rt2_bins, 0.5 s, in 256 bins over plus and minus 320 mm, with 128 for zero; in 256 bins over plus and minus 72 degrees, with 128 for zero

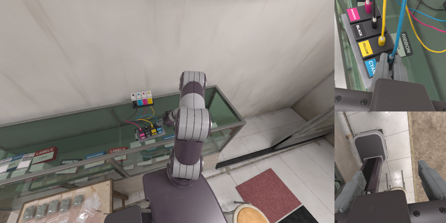R 276 -307 281, 0 0 -100, 0 -100 0, 94. L 38 541 82, -63 31 -71, 41 91 4, 11. Base. Head 74 51. Camera -38 74 787, 17 60 -78, 96 -28 0

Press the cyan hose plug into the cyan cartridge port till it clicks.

0 128 128 128 128 128 128 0 128 128 124 128 127 128 255 128 128 128 128 128
